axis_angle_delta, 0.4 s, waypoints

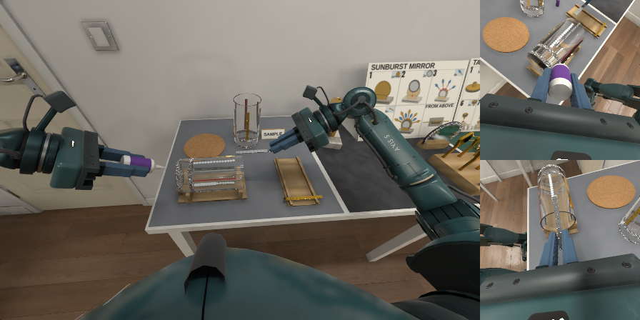R 448 -158 159, 7 81 -58, 100 -7 2, 9. L 382 165 201, 31 -69 -65, -91 -41 0, 31. Base. Head -8 45. Camera 110 -11 464, 70 -10 -71, -14 -99 0

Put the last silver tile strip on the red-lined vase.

right position: -0.2 9.1 0.2; rotation: 0.91 -0.41 -0.12 0.2; gripper: 0.6
left position: 0.0 0.0 0.0; gripper: 2.6
base: 0.0 0.0 0.0
head: 0.1 -0.1
